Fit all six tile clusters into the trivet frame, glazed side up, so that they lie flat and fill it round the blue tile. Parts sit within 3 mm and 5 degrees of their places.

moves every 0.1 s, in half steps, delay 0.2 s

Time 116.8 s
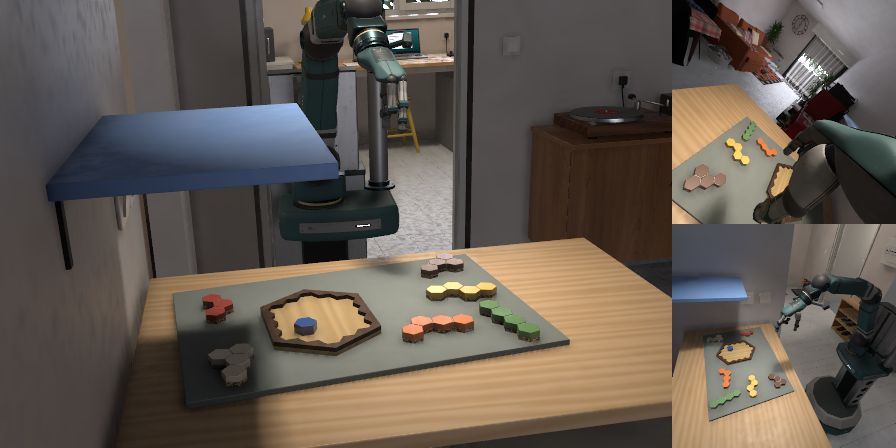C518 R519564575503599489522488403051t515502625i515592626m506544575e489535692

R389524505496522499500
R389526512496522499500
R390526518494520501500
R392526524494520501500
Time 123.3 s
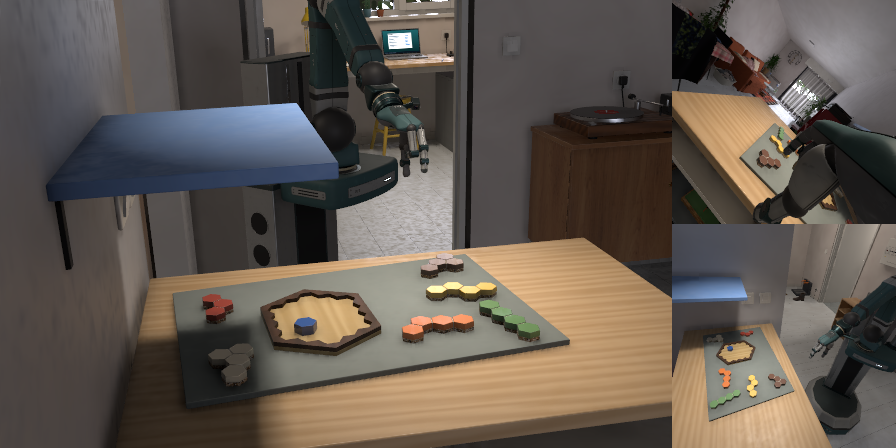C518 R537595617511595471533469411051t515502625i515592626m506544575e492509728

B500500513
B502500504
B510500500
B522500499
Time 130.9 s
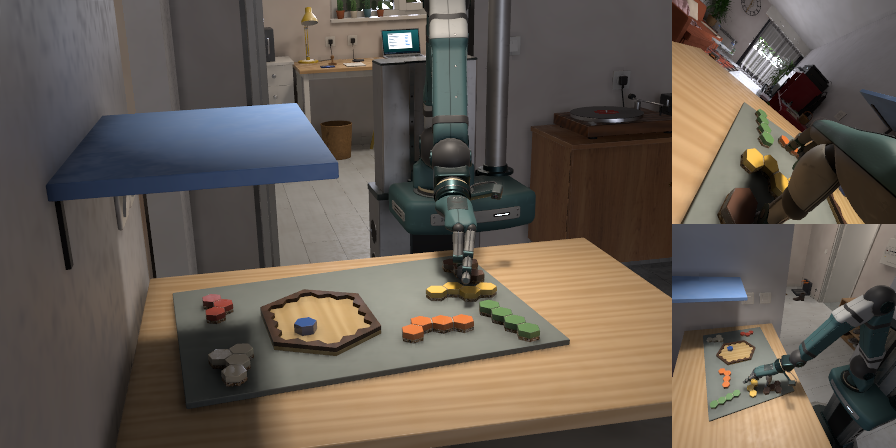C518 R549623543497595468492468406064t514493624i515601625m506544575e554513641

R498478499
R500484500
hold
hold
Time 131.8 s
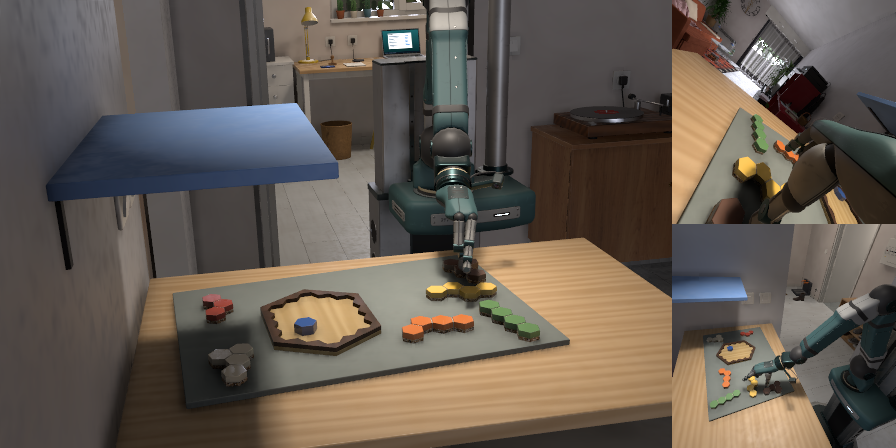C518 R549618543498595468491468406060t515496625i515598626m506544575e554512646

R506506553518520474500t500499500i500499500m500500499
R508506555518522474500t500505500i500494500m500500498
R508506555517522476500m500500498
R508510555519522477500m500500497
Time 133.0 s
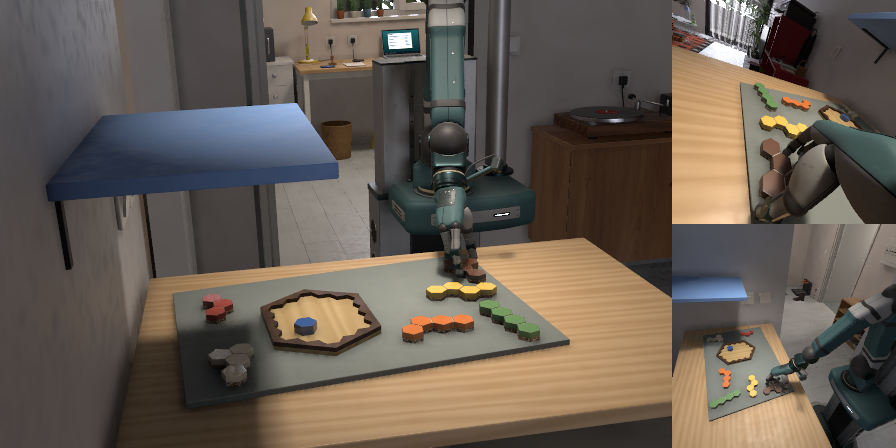C518 R553627565525596488456500410047t515504625i515587626m506544573e555510656

R500500500t500503500i500496500
hold
Ri500496500m500500501
Rt500503500i500502500
hold
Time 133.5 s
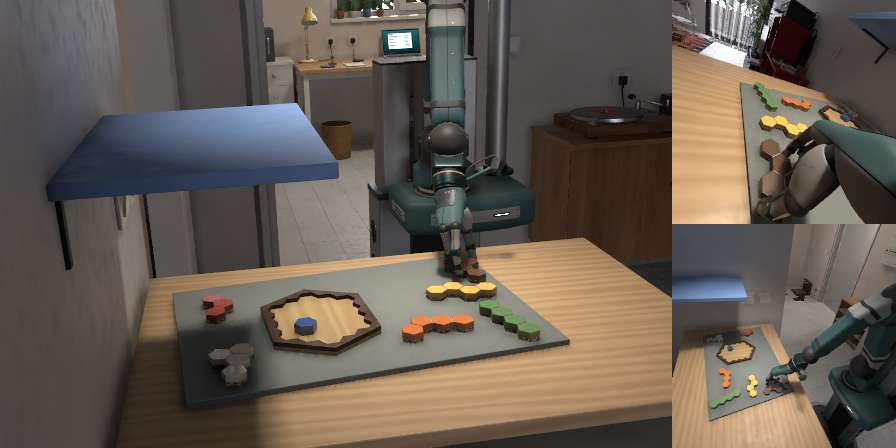C518 R553627565525596488456500410042t515507625i515584626m506544574e555510656

Rt500500499i500498500
Rt500501500i500495500m500500498
R501500498502494504500m500500497
R501500498504490508500t500503500i500495499m500500497
R501500498504488508500t500504500i500496500m500500497
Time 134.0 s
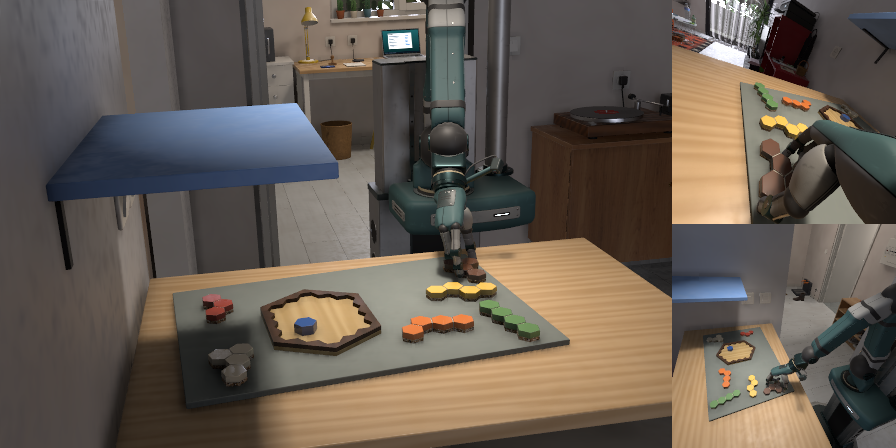C518 R553627565525596488456500410041t515508624i515584626m506544574e555510656

R501500498504488508500m500500497
Rt500505500
Rt500504500
hold
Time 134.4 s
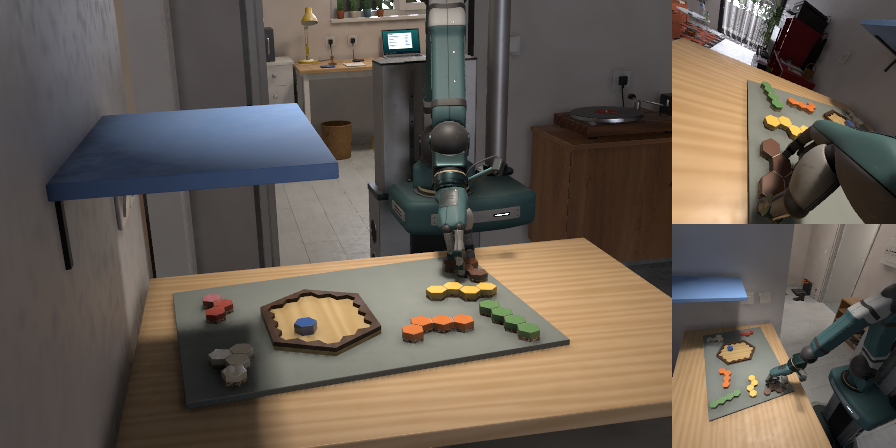C518 R553627565520598492464500407040t515508624i515582626m506544570e555510655

hold
Rt501510500i501490499
R500498500t501518499i502482498m500500499
R500486500t501525497i502476496m500500497
R497472498
R480456491500504500500t501526496i502476495m500500497
R458450480500510500500t502525496m500501497
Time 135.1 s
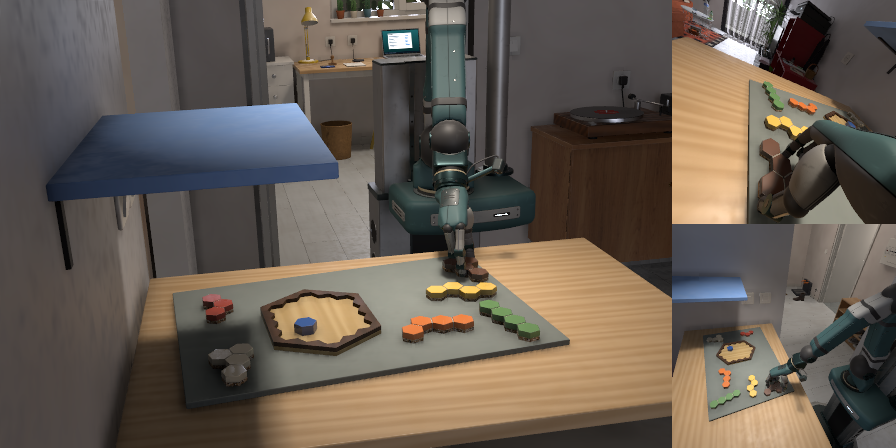C518 R553626565520598493464500407038t515509625i515581626m506544567e555510656

R434462465500516500500
R415480457500520500500
R404494452500522500500
R400498451500522500500
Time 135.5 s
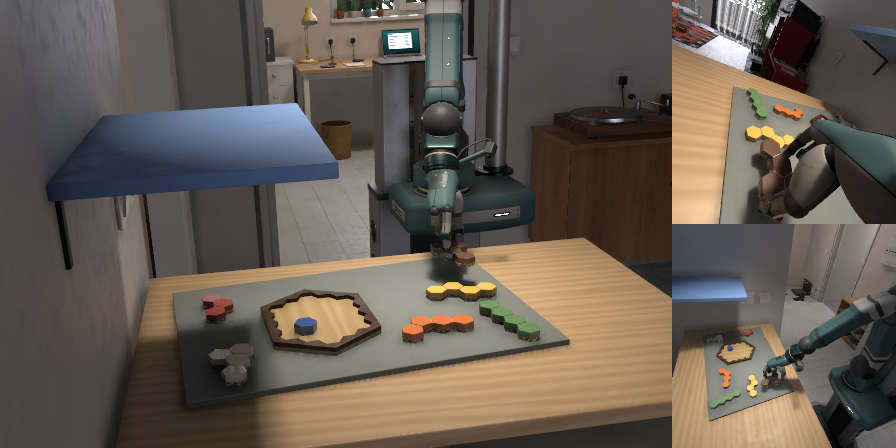C518 R545617561519598491458500409038t515510624i515581625m506545564e555510660

R397500452499520502500
R397502452499518502500
R397502452499518502500
R397500452499518502500
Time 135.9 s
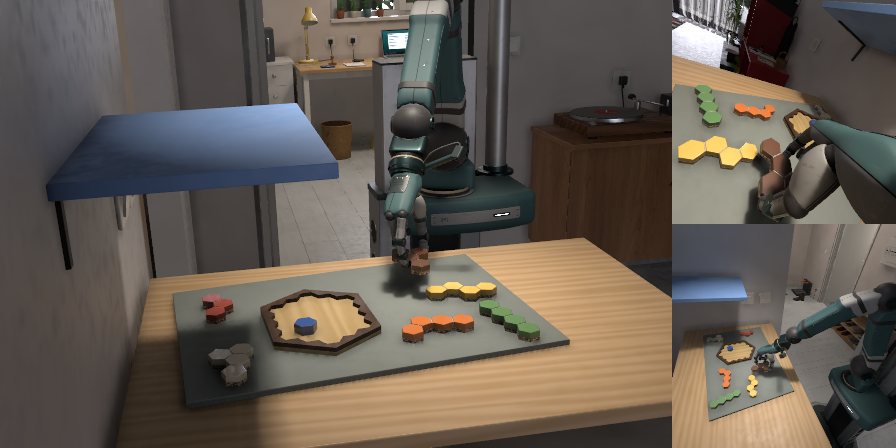C518 R526616550518598489445501417038t515510624i515581625m506545563e551511649

R399500453499516502500
R402502455499514502500
R410506458499512502500
R422508462499510502500
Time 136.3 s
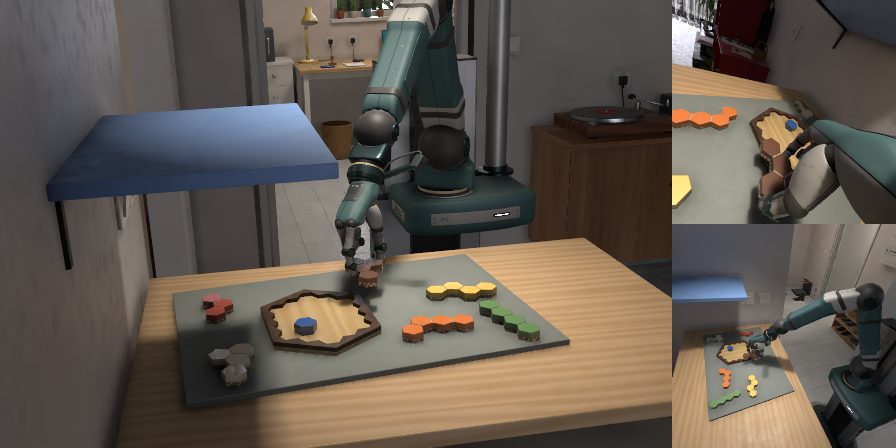C518 R505616540517598487435501424038t515510624i515581625m506545563e543515637

R444510475499508502500
R468512487
R483508496
R492504497
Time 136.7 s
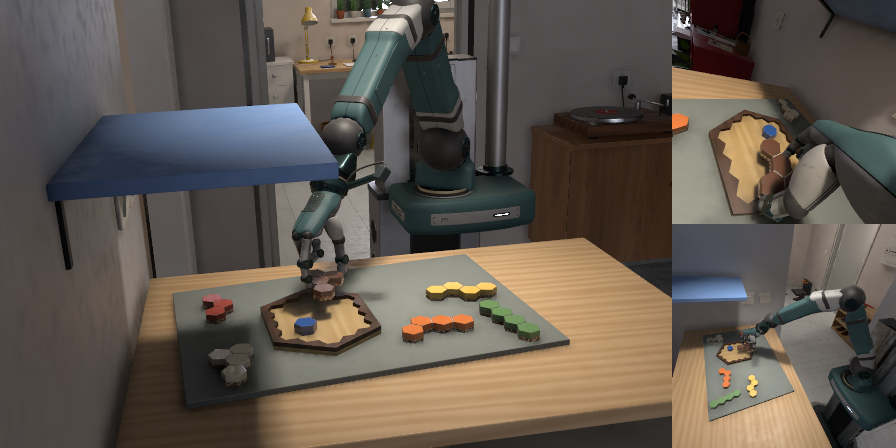C518 R489618532516598486430501429038t515510624i515581625m506545563e536521628

hold
hold
hold
R500500500
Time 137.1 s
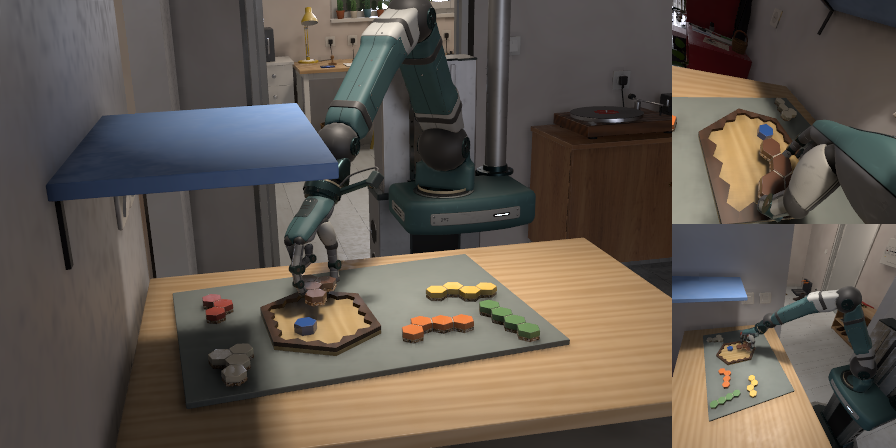C518 R487619531515598485429500429038t515510624i515581625m506545563e534522627

R500502500
R500502497
R500502497
R500502497
R501502498
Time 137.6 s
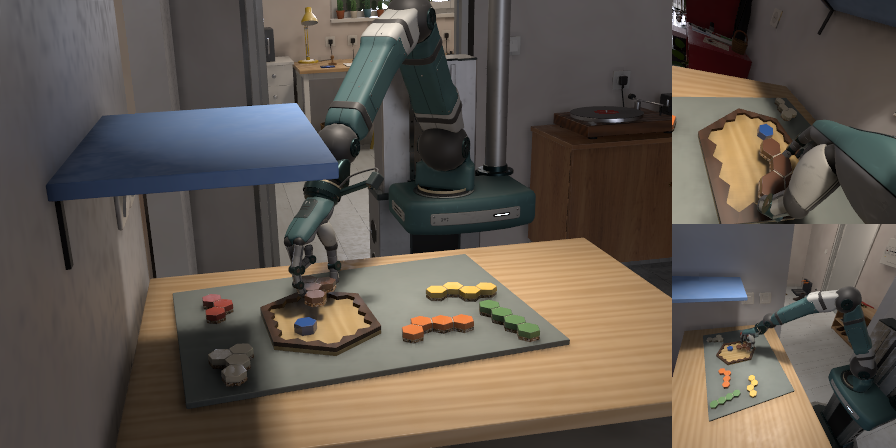C518 R487619530515598485429500429038t515510624i515581625m506545563e534522627

R501504498
R501504498
R500506500
R500506500
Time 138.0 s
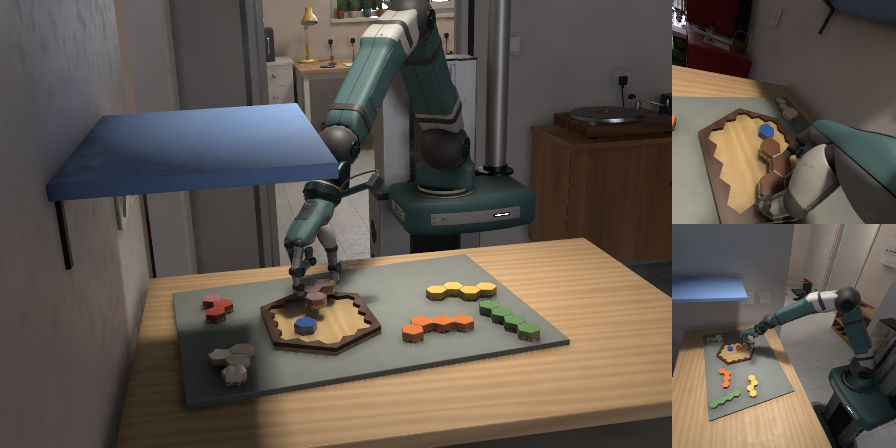C518 R487620530515598485429500429038t515510624i515581625m506545563e534523626

R500508500
R500510500
R500510500
R500510500
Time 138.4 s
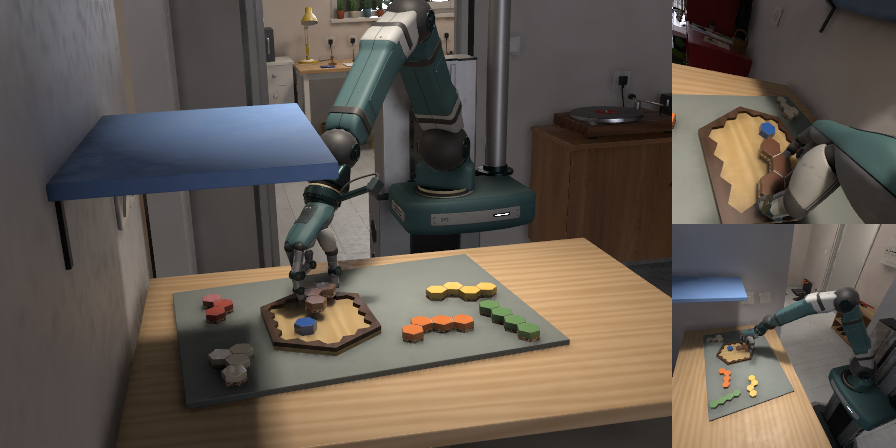C518 R487622530515598485429500429038t515510624i515581625m506545563e534523626

R500508500
R500508503
R499506504t501525497m500500499
hold
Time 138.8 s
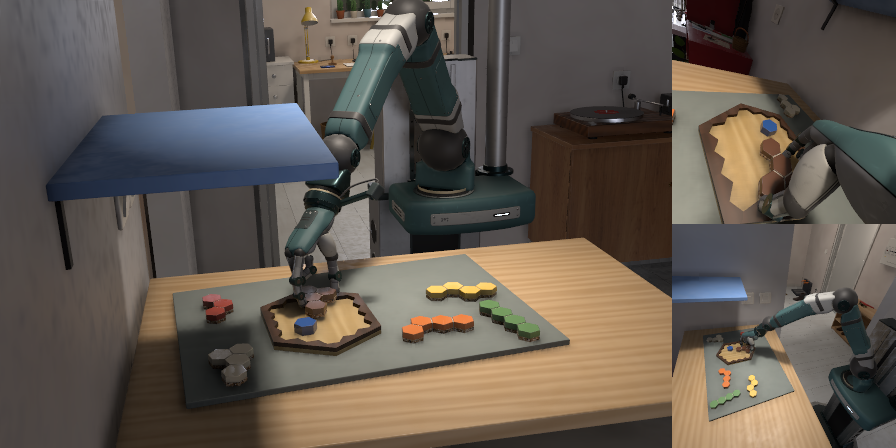C518 R487624530515598485429500429038t515510624i515581625m506545563e533524625

hold
R500502503
hold
Rt499524497i503475496
hold
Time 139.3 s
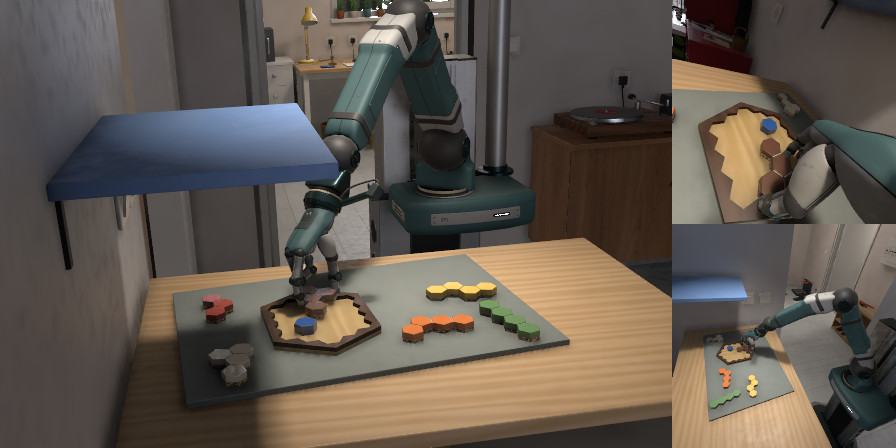C518 R487624531515598485429500429038t516510624i515581625m506545562e533524625

Rt499512499i501487499
Rt501500500i499500500
Rt500498500i499502500
Rt500496500i499504500
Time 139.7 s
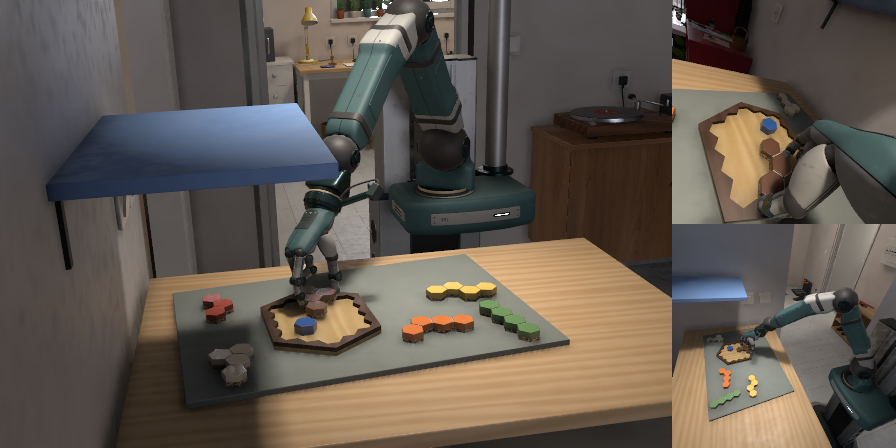C518 R487624531515598485429500429039t516510624i515582625m506545562e533524625

R500494500t499494500i500505500m500499503
R500480500t499494500i500505500m500499507
R484468498503494507500t499497500i500503500m500498507
R459466496507484515500t500501500m500499507
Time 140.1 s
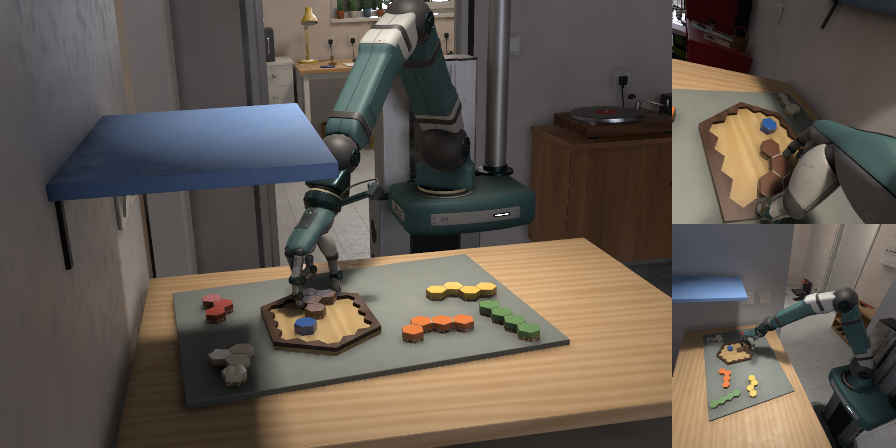C518 R487623531515598485429500429046t516505624i515587625m506544564e533524625

R440478492511478522500i501500500m500500505
R431488490513474524500m500501504
R430496492513474526500
R430498492513474526500
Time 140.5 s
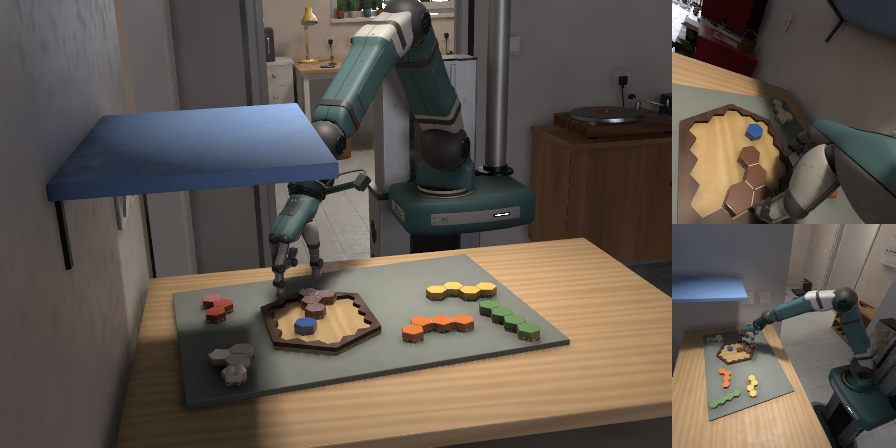C518 R478618530505600492438497421046t515505624i515589625m506543572e531524625

R430500492514474525500
R431502493514474525500
R431506493514474525500
R433508494514474525500
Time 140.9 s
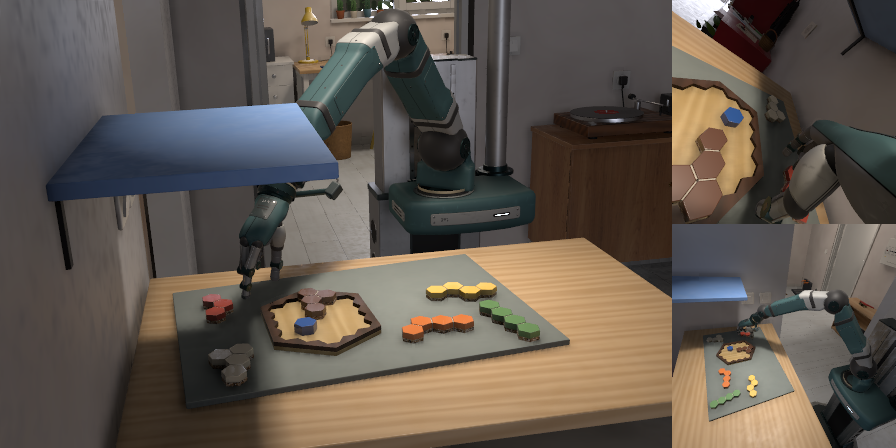C518 R462617528487599502456496410047t515505624i515589625m506544574e525529621

R445512495512478521500
R462514498508486513500
R480514501504492508500
hold
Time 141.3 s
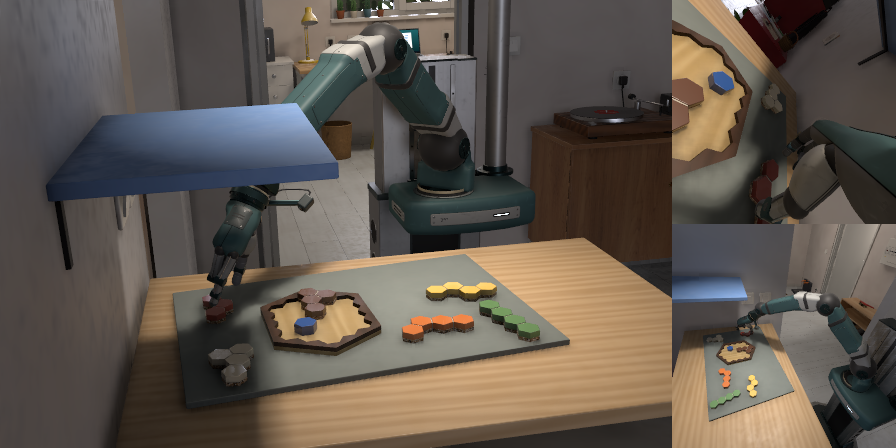C518 R449619527471595508473499404047t515505624i515589625m506544574e519535617

R497502500
hold
R500500500
R500506500t500496500i500504500
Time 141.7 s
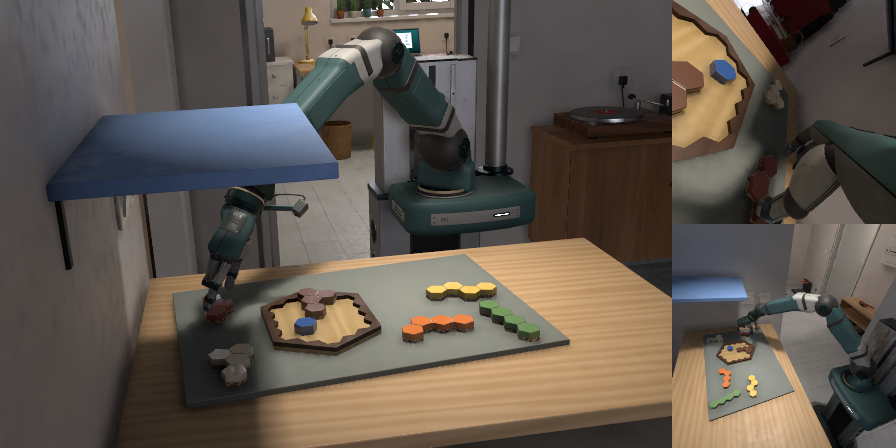C518 R447621527469595508475500403047t515505624i515589625m506544574e518537616

R500518500
R500528500
R500528500
R500520500
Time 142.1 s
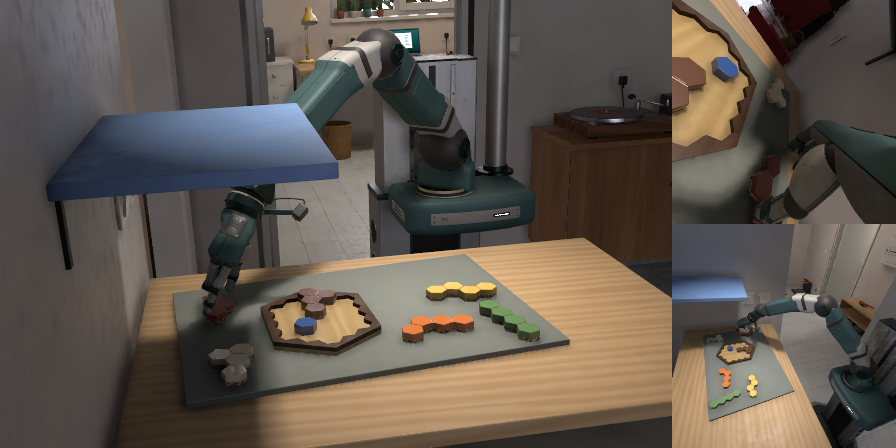C518 R447623527469595508475500403051t515502624i515592626m506544574e517537616

R500510500
hold
hold
hold
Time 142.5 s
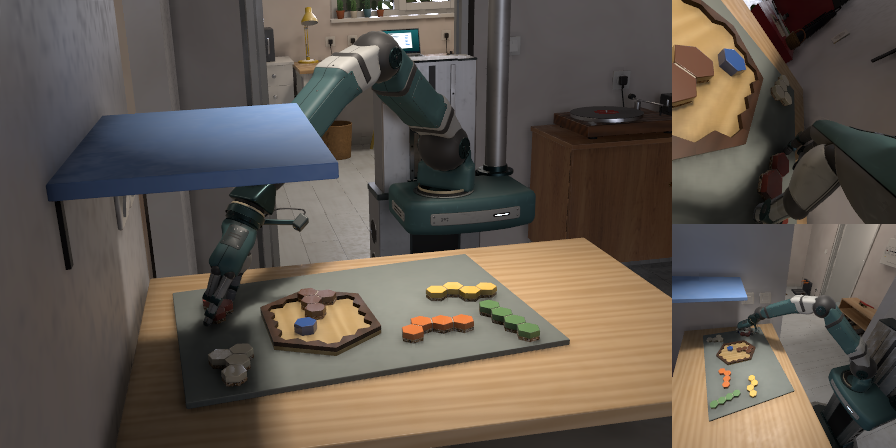C518 R447627527469595508475500403052t515501624i515593626m506544574e517539615

R500500500t500505500i500495500
hold
Rt500505500
Rt500505500i500495500
Rt500505500
Ri500495500
Rt500504500i500495500
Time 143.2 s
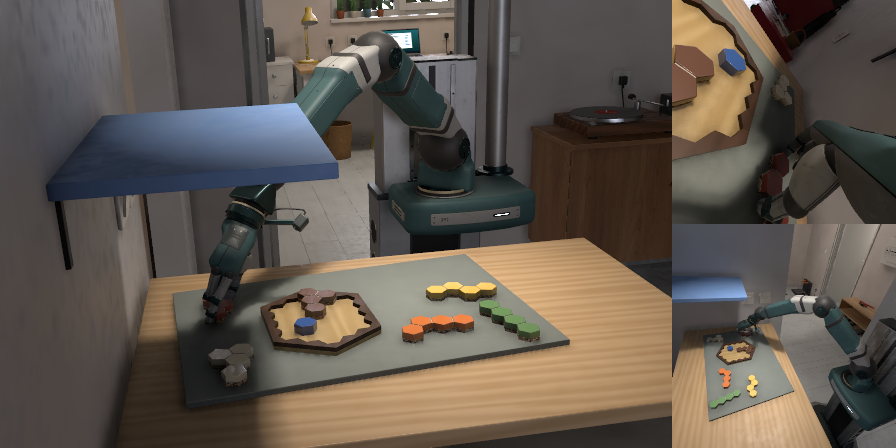C518 R447627527469595508475500403042t515507624i516586626m506544574e517539615

Rt500502500i500498500
Rt500503500i500497500m500500498
Rt500504500i500496500m500500497
R500500500500504497500m500500497
R497498500499510492500m500500497
R497498500496518485500
R497498500493524483500
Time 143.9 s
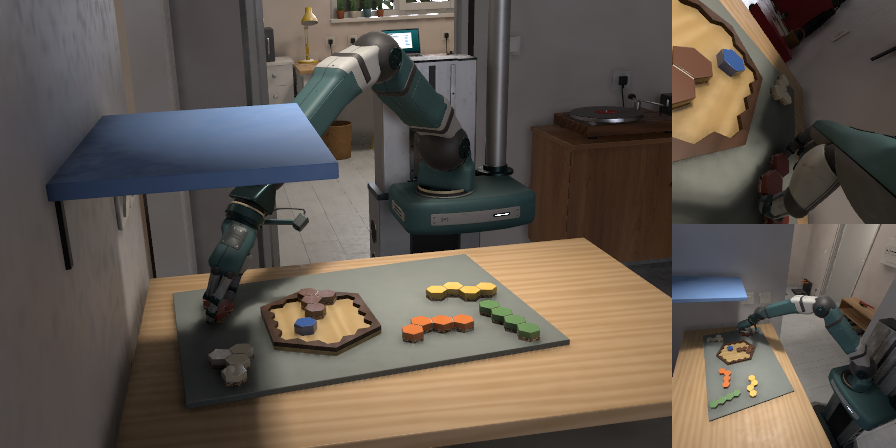C518 R447627527471595508473500404039t515509624i515584626m506544571e517539615

R496498499491526481500
R494500501491528481500
R496500502491528481500
R496500502490528483500
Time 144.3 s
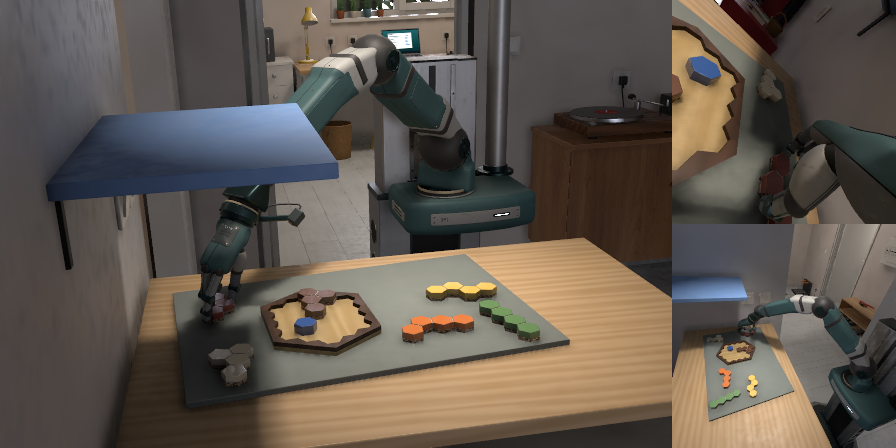C518 R447627527484599507456500410039t515509624i515584626m506544569e515540615

R496500502488530482500
R496500502487530484500
R498500503486528485500
R498500503486528485500
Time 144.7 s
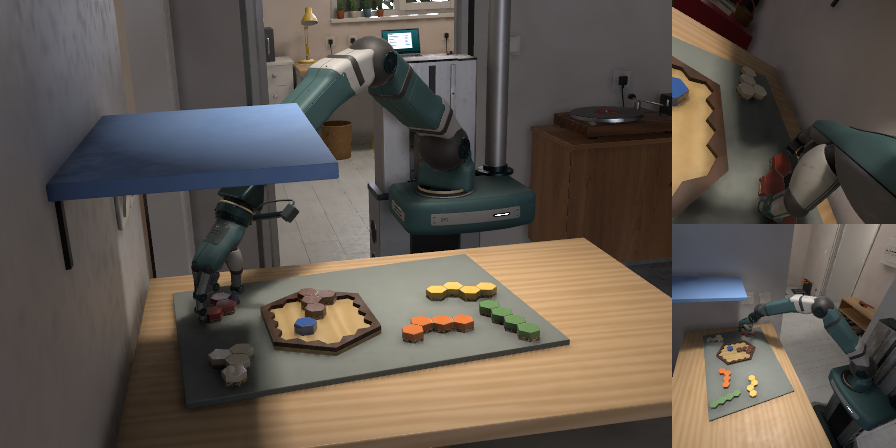C518 R447627527499600501438500421039t515509624i515584626m506544569e514541615

R497500505486528485500
R497500505485528487500
R499500504482528487500
R499500504482528487500
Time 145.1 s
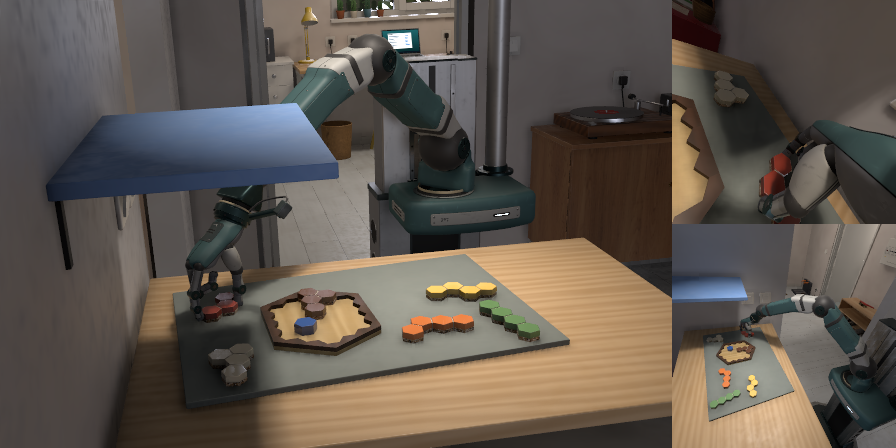C518 R446627527508599490423500436039t514509624i515584626m506544569e514540616

R499500504481528489500
R499502504481526489500
R499502504483524490500
R499500504483520493500
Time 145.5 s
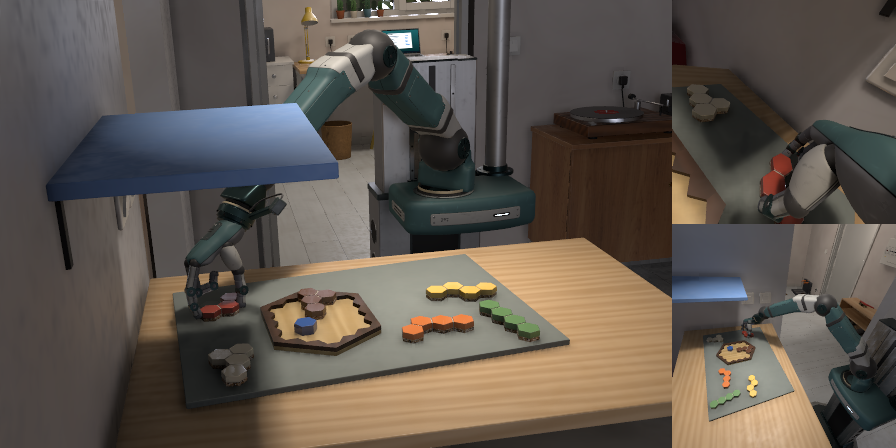C518 R447627528514596474412500453039t514509624i515584626m506544569e515538617

R499500504488514496500
R500500503494506498500
hold
hold
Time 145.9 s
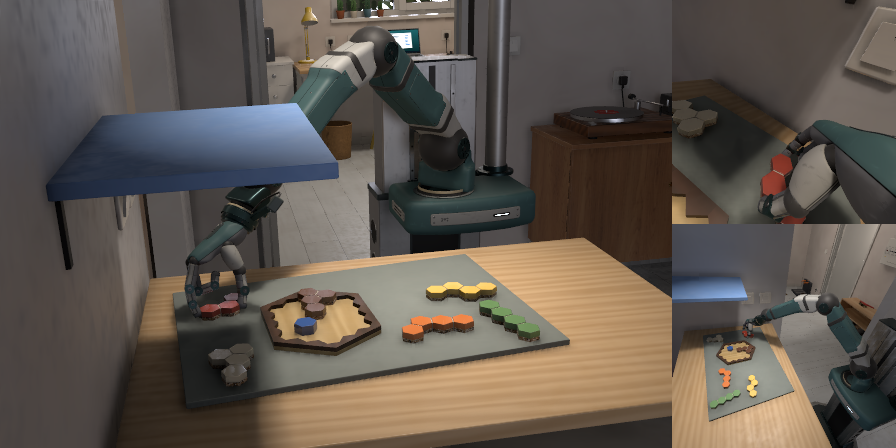C518 R446627528514592462407500464039t514509624i515584626m506544569e515536619

hold
Rt502510500i501491500m500500499
R500498500t502518498i501483498m500500498
R500488500t503525496i502476496m500500497
R501476498t502524496m500500497
R513460492500496500500t502525496i502475496m500500497
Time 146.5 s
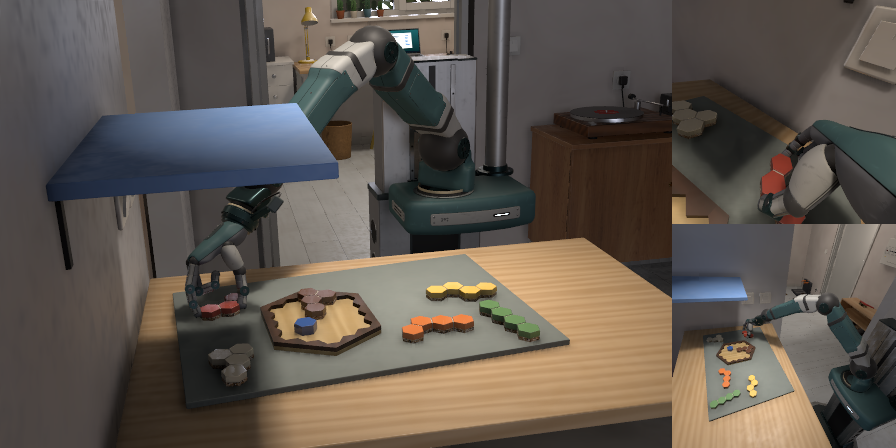C518 R447627528514592462407500464038t515511624i515583625m506544568e515536619

R530450482502492501500t501525496m500500497
R555458468504486501500m500501498
R574476457504482501500
R583490451503480502500
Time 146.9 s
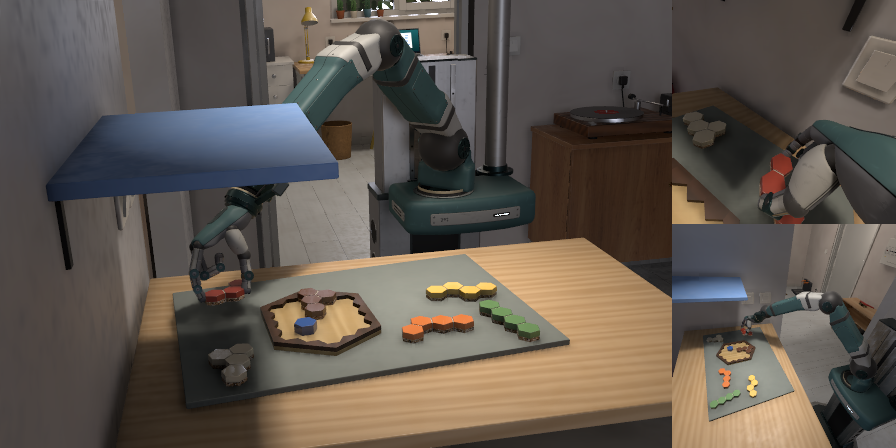C518 R451618526515592464408500461037t516511624i515583625m506544564e518533620

R589498450503478502500
R591500447504478501500
R591500447504478501500
R587500449503478502500
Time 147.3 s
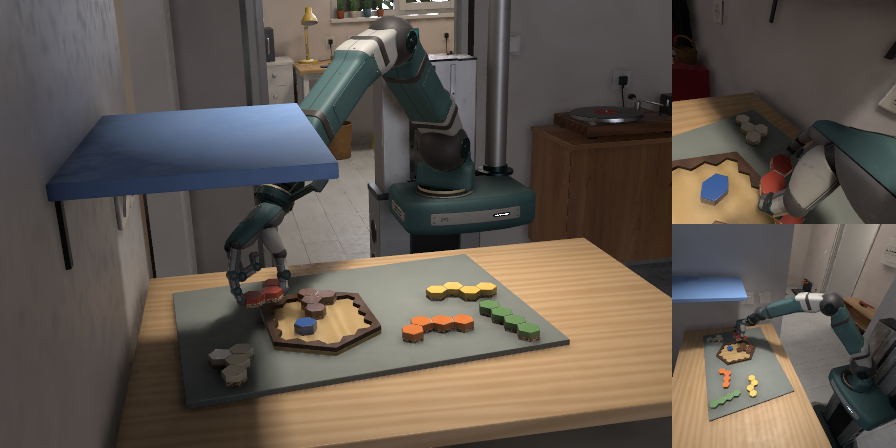C518 R468616516519593469415500447038t515511624i515583625m506545564e524532618

R583500451503480502500
R578504455503482502500
R569508461502484501500
R548508473502490501500
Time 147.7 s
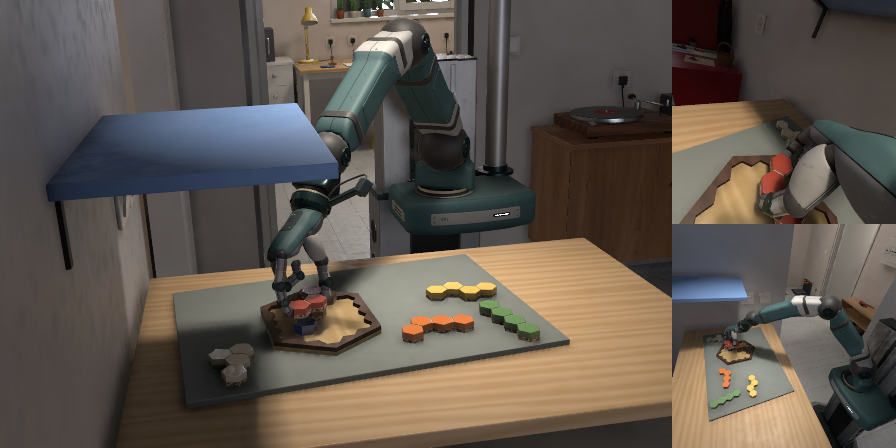C518 R486617506521595475424500435038t515511624i515583625m506545564e530533613

R528510485500494500500
R513510492
R507506497500498500500
hold
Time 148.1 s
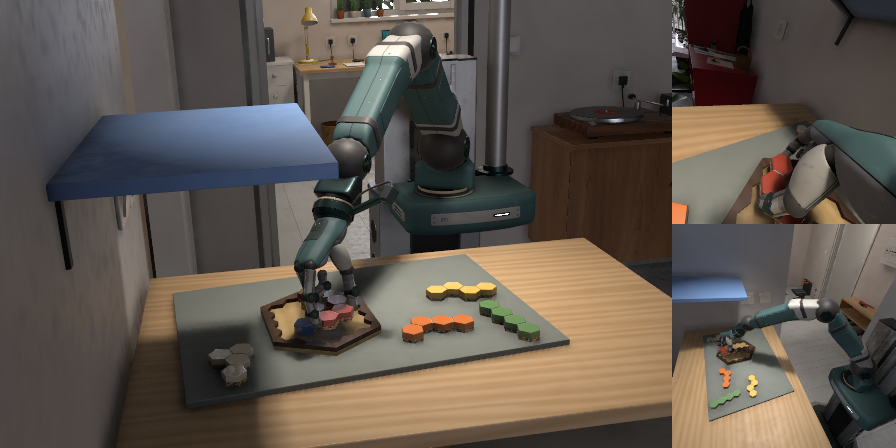C518 R495619501522595477429500430038t515511624i515583625m506545564e533535610

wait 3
R500500500
hold
R502502501498500499500t500525496m500500499
R502502501
R502502501
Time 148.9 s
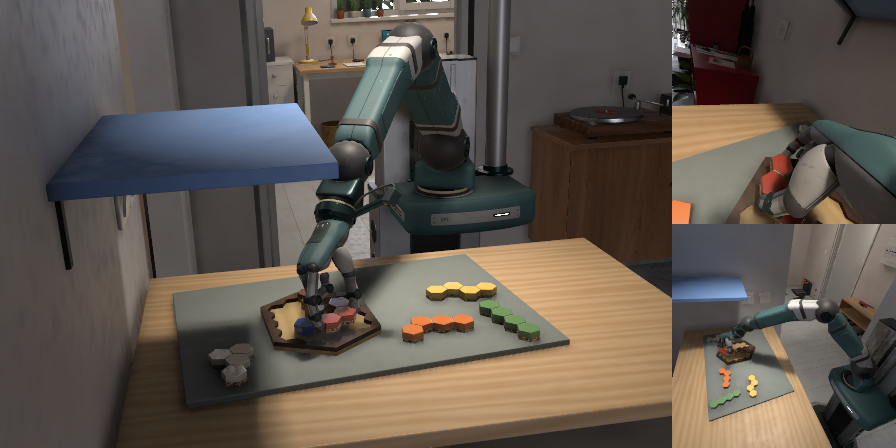C518 R495619501522595478429500430038t515511624i515583625m506545564e533535610

R499502502498500499500
R499504502
R500504500
R500506500500500500500
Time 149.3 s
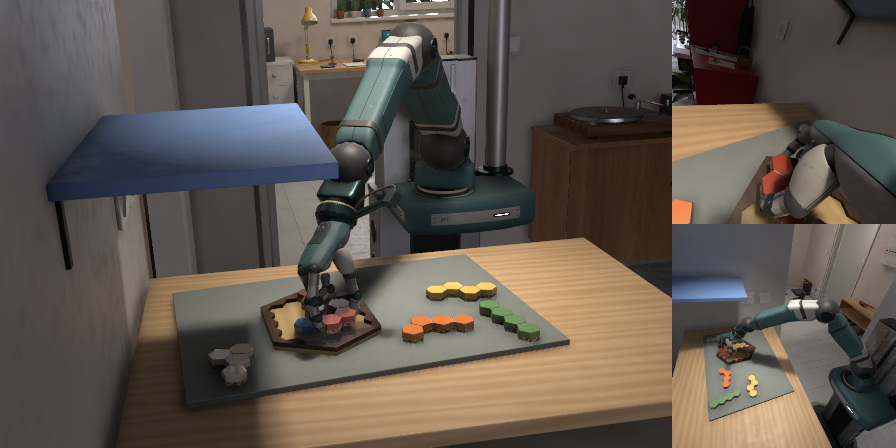C518 R495620501522595477429499430038t514511624i515583625m506545563e533535610

R500506500
R500506500
R500508500
R500510500
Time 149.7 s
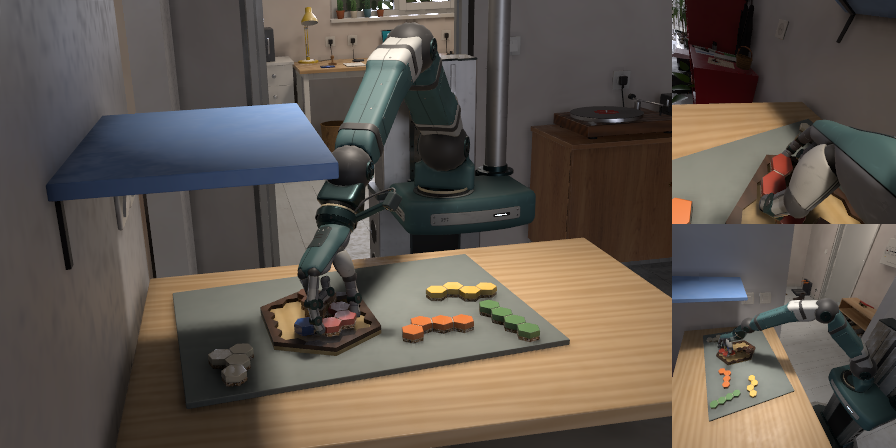C518 R495621501522595476428499430038t514511624i515583625m506545563e533535610

R500510500
R500508500
R501506498
R501504498
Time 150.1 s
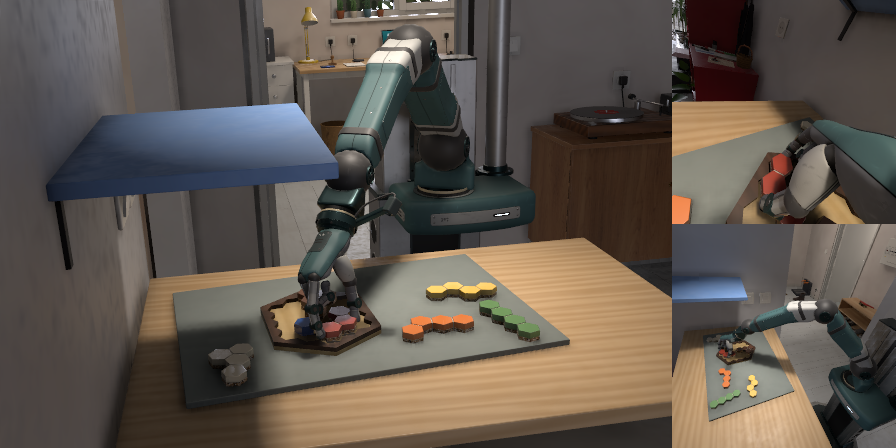C518 R495623501522595476428499430038t514511624i515583625m506545563e532536609

R500502497
R500500497
hold
hold
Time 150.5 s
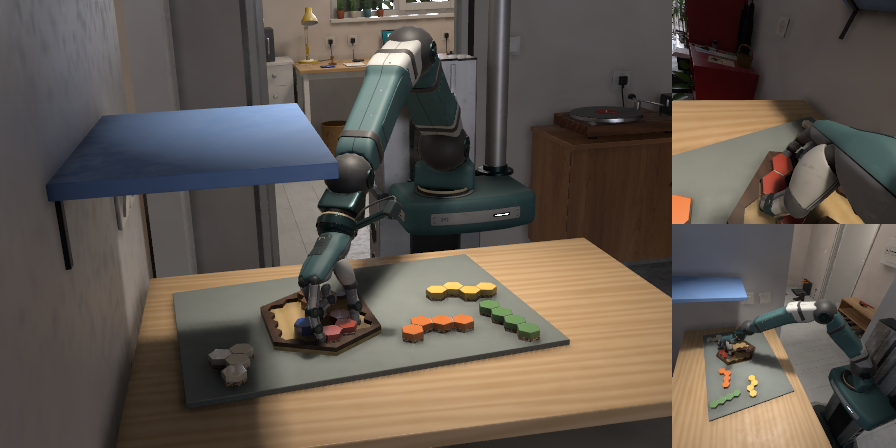C518 R495624500522595476428499430038t514511624i515583625m506545563e532536608

hold
Rt501513499i501487499
R502498501t500499500i500499500
Rt500498500i500502500
R500496500t500496500i500504500
